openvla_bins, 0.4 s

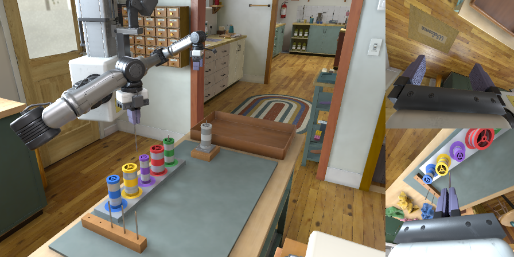R -200 -31 1007, -1 92 40, 80 -23 55, 3. L 32 -383 1816, -1 92 40, -21 39 -89, 94. Base. Camera 1513, 0 -92 -40

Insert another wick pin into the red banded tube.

159 108 195 128 128 128 0 128 128 128 128 128 128 255 128 128 128
